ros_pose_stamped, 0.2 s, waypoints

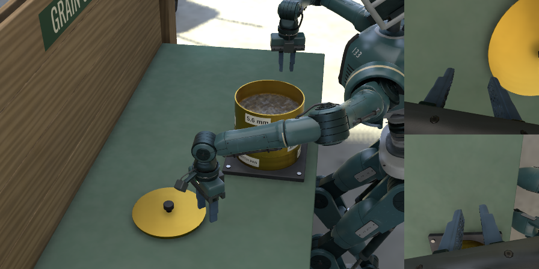R 350 -129 168, 0 0 -100, -97 -26 0, 24. L 446 558 87, 0 0 -100, 71 -71 0, 52. Base. Camera 109 1721 1156, 23 -79 -56, -96 -27 -2
right_pose: {position: {x: 0.3501, y: -0.1285, z: 0.1681}, orientation: {x: 0.794, y: -0.608, z: 0.000, w: 0.003}}
right_gripper: {position: 0.0243}
left_pose: {position: {x: 0.4457, y: 0.5585, z: 0.0866}, orientation: {x: 0.924, y: 0.382, z: -0.003, w: 0.001}}
left_gripper: {position: 0.0518}
base: {forward: 0.0000, left: 0.0000, turn_left: 0.000}

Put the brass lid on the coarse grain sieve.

right_pose: {position: {x: 0.3504, y: -0.1282, z: 0.1680}, orientation: {x: 0.794, y: -0.608, z: 0.000, w: 0.004}}
left_pose: {position: {x: 0.4460, y: 0.5588, z: 0.0862}, orientation: {x: 0.924, y: 0.382, z: -0.002, w: 0.001}}
base: {forward: -0.0048, left: 0.0306, turn_left: -0.101}
